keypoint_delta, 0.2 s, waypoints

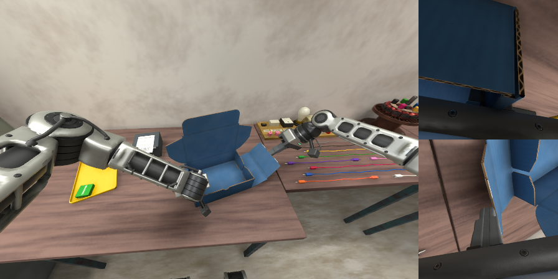R 266 446 389, -55 83 8, -81 -51 -27, 0. L -75 514 280, -17 85 49, -94 0 -33, 9. Base. Camera 537, 0 69 72, 100 0 0

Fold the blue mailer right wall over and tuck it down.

R486490506489497480470474472 L498515499509498505492498499 B500500500
